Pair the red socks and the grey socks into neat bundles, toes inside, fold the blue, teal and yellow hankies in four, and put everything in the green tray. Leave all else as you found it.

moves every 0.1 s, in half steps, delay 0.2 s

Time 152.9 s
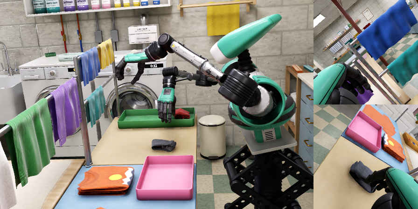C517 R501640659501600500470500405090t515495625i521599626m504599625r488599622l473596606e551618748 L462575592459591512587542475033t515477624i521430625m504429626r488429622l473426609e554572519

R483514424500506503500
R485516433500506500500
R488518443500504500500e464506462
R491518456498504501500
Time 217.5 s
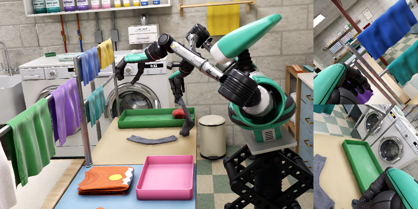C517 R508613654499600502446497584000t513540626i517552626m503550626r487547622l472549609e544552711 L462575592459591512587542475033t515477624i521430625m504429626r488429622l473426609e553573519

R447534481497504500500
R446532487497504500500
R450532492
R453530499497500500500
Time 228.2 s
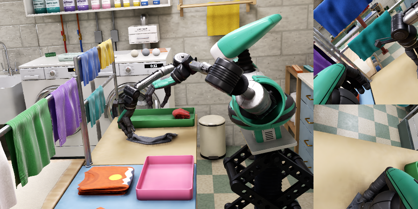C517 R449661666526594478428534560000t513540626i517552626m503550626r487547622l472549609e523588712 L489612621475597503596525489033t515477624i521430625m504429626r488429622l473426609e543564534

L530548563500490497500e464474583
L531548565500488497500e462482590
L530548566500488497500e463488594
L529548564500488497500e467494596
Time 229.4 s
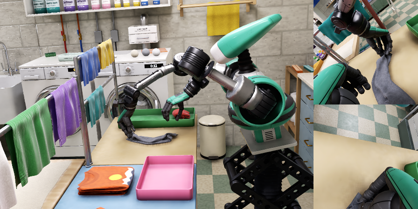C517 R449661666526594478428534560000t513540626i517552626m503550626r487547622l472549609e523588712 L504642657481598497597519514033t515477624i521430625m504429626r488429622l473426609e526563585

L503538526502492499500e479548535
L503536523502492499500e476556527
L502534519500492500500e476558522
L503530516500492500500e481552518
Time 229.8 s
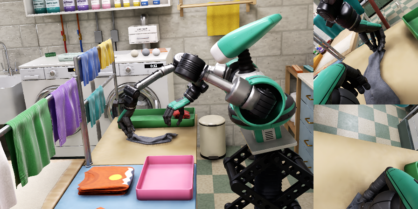C517 R450661666526594478428534560000t513540626i517552626m503550626r487547622l472549609e523588712 L504650662483598496597518519033t515477624i521430625m504429626r488429622l473426609e522572592

L503530513e484548515
L502526509500496500500e489536509
L501522504e492528506
L501522502e491530502
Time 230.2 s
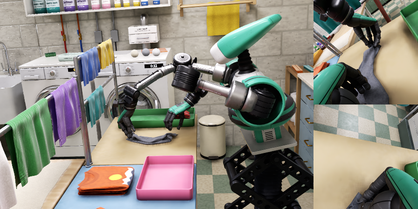C517 R449660666526594478428534560000t513540626i517552626m503550626r487547622l472549609e523587712 L504655665483598496596518523033t515477624i521430625m504429626r488429622l473426609e519581596

L500518500e491526495
L500514500e493524498
L502514499e493526498
L500510500e493522495
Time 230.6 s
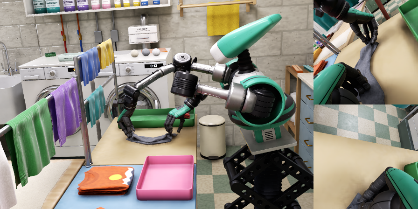C517 R449661666526594478428534560000t513540626i517552626m503550626r487547622l472549609e523588712 L505660665483598495596518524033t515477624i521430625m504429626r488429622l473426609e517587596

hold
hold
hold
hold
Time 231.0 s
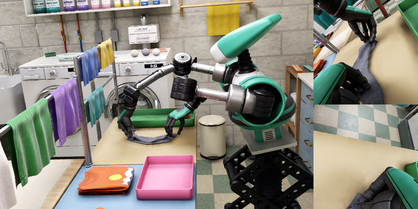C517 R449661666526594478428534560000t513540626i517552626m503550626r487547622l472549609e523588712 L505661665483598495596518524033t515477624i521430625m504429626r488429622l473426609e516590595

hold
L501504502e496510495
L501506502e496518498
L501508502e495524497
L501510502e496524498
L501510502e495522494
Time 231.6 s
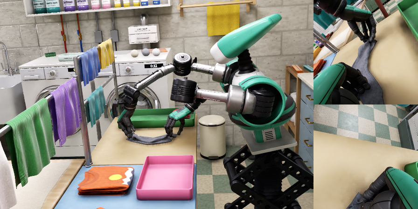C517 R449661666526594478428534560000t513540626i517552626m503550626r487547622l472549609e523588712 L505662665483598495596518524033t515477624i521430625m504429626r488429622l473426609e516593595

L500508503e496520495
Lt501501500
L499506498500500500500
L499506498
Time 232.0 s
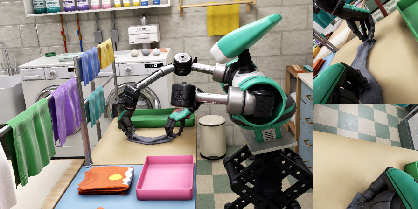C517 R450660666526594478428534560000t513540626i517552626m503550626r487547622l472549609e523588712 L505663665483598496596518524032t514476624i521430625m504429626r488429622l473426609e515597595

Lt502502501
Lt502500501i500503500m500504500r500503500l500502500
L497506500t501497501i500505500m500506500r500505500l500505500e499510498
L493506498t501496501i500506500m500506500r500506500e497518497
L492508499t501495500i500506500m500506500r500506500l500505500e497522493
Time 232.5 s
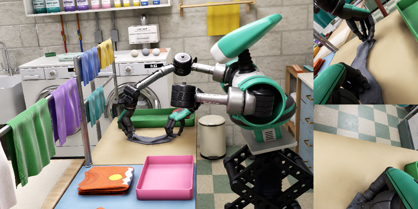C517 R450661666526594478428534560000t513540626i517552626m503550626r487547622l472549609e523588712 L505663665483598496596517524030t514476624i521431626m504431626r488430622l473428609e515597594

L490508498t501493500i500506500m500506500r500506500l500505500e497522493
Lt501493500i500506500m500506500r500506500l500505500e498520494
L493506498t501494500i500506500m500506500r500506500l500505500
L493506498t501493500i500506500m500506500r500506500l500505500e498518494
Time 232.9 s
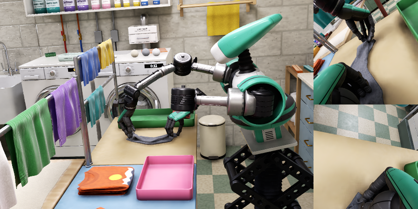C517 R450661666526594478428534560000t513540626i517552626m503550626r487547622l472549609e523588712 L504663665483599496596517523018t514471625i521439626m504439626r488438622l472434609e514601593

L493506498t500493499i500506499m500506499r500506500l500506500e498522494
Lt500494499i500506499m500506499r500506500l500506500e498524494
L496504498t500494500i500506500m500506500r500506500l500506500
L497504500m500501500r500506499l500506500e501520494
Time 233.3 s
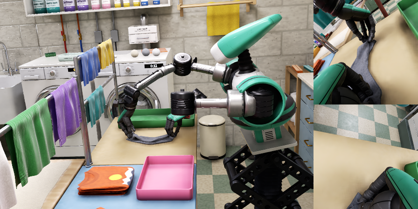C517 R450661666526594478428534560000t513540626i517552626m503550626r487547622l472549609e523588712 L502663665483598496596518524004t515464625i521446625m504445625r488446622l472441609e514605592

L497504500t500492500i500506499m500499500l500506500e501522494
Lt501490497m500503499l500505500
L499506498t501482493i499509496m501507498r500501500
Lt502474489i498513495m501509497
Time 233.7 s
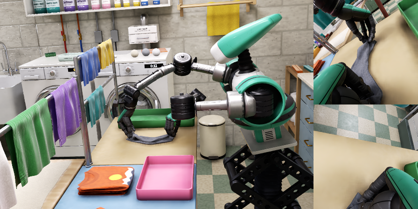C517 R450660666526594478428534560000t513540626i517552626m503550626r487547622l472549609e523588712 L502663665483598496596518524000t515463626i522449626m504446626r488452621l472449610e514608591

Lt503473489i498514494
hold
hold
R502494499 L500494500
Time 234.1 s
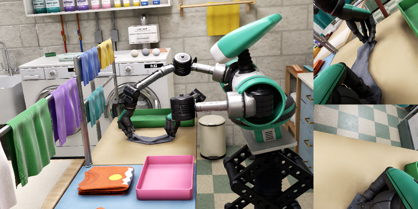C517 R450661666526594478428534560000t513540626i517552626m503550626r487547622l472549609e523588712 L502663664483598496595518524000t515461625i521448626m504449626r488453621l472451610e514608591

R502486499 L499484498
R502480496 L497474497
R503478495 L498468494
R504476492 L498466491e498468491
R502476490 L497468490e499454493
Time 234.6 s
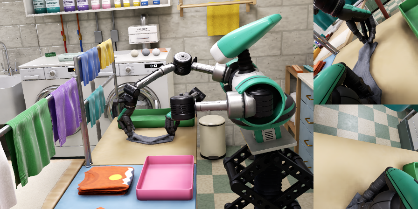C517 R450657665526594478428534560000t513540626i517552626m503550626r487547622l472549609e523586712 L501659664483598496596518524000t515461625i522448626m504450625r488453621l472451610e514606590

R501476489 L497470487e500444487
R501476489502500499500 L497472480500500497500e501448479
R499474486503500500500 L497472471500502497500e502450470
R499476483503500503500 L495474465502502496500e503454462
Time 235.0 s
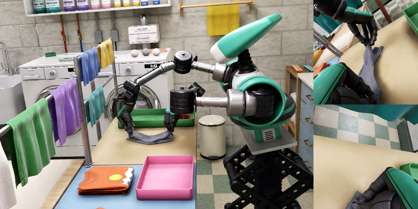C517 R450653664526594478428534560000t513540626i517552626m503550626r487547622l472549609e523584711 L501653662483598496596518524000t515461625i522448626m504450625r488453621l472451610e514596587

R499478480504500505500 L497478461501502494500e503464459
R499478480504500505500 L496480460501502494500
R499482480504500505500 L496484460501502494500
R499484480504500505500 L496488460501502494500
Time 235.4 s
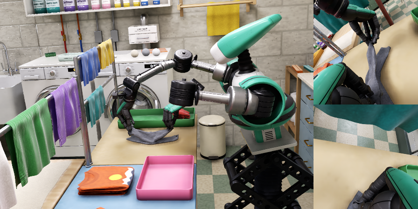C517 R450648660524595480427531561000t513540626i517552626m503550626r487547622l472549609e523582708 L500648655486599497596514522000t515461625i522448626m504450625r488453621l472451610e514589578

R499486483504500505500 L497492461499502496500
R499488486504500505500 L497494467500502497500m500507497
L498496481
R500498497 L499498493
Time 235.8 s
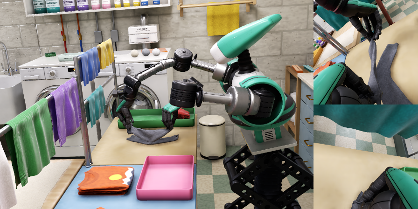C517 R450645656520596483426527562000t513540626i517552626m503550626r487547622l472549609e523580705 L499646646489599497597511521000t515461625i522448626m504450625r488453621l472451610e515588569

hold
hold
hold
hold
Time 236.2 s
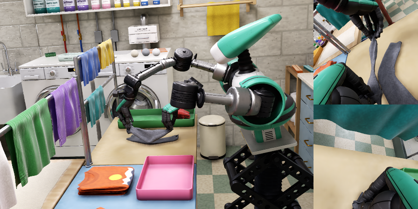C517 R449645656520597483426526562000t513540626i517552626m503550626r487547622l472549609e523580705 L499646645489599498597511521000t515461625i522448626m503451625r488453621l472451610e515588568

hold
hold
hold
hold
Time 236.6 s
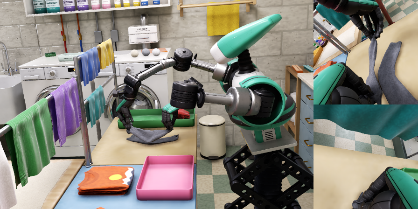C517 R449645656520597483426526562000t513540626i517552626m503550626r487547622l472549609e523580705 L499646645489599498597511521000t515461625i522448626m503451625r488453621l472451610e515588568

hold
hold
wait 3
R501504504 L501504504
R501508507e504496505 L502508509
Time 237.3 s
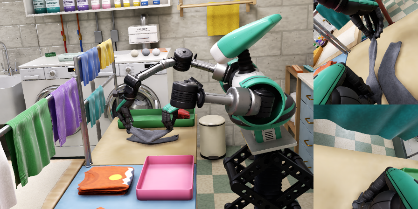C517 R449645656520597483426526562000t513540626i517552626m503550626r487547622l472549609e523580705 L499646645489599498597511521000t515461625i522448626m503451625r488453621l472451610e515588568

R502512512 L503512510
R503510513 L503512513
R503516513 L503516513
R501516514 L501516514
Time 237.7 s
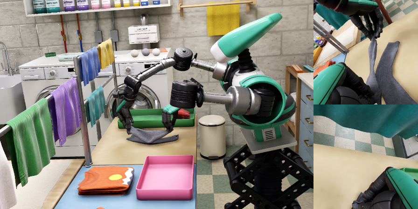C517 R450647658520597483426526562000t513540626i517552626m503550626r487547622l472549609e523580706 L500648647490599498597511521000t515461625i522448626m503451625r488453621l472451610e514589570

R503518516 L503518516
R503518516 L503518516
R503518516 L505518516500500497500
R503520516 L504520515501500494500
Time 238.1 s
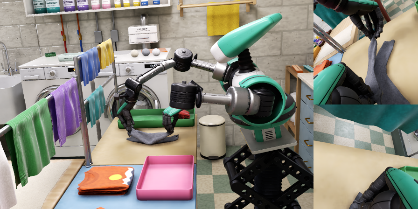C517 R450650661520597483426526562000t513540626i517552626m503550626r487547622l472549609e523581709 L500652650490599498597511521000t515461625i522448626m503451625r488453621l472451610e514591574

R503520516 L503520516502498493500
R501520514 L501520514502498493500
R500518513499500498500 L501518514501498494500
R502518512 L500518510501498494500
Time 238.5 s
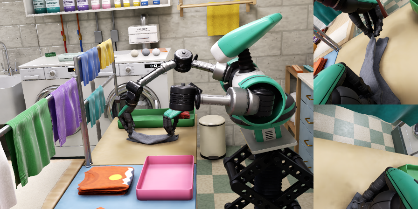C517 R450655664520597483426526562000t513540626i517552626m503550626r487547622l472549609e524583711 L501656653494600499597506522000t515461625i522448626m503451625r488453621l472451610e513594577

R500518510496500495500 L500518510503498495500
R500518510494500492500 L499518508503498495500
R499514508494500492500 L501514507501498494500
R499512506494500492500 L499512506
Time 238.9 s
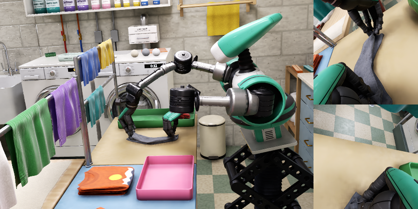C517 R450659666523595481427530561000t513540626i517552626m503550626r487547622l472549609e523586713 L501660655498600500597502523000t515461625i522448626m503451625r488453621l472451610e513597579

L500506503500498497500
L501502502502500499500
hold
hold
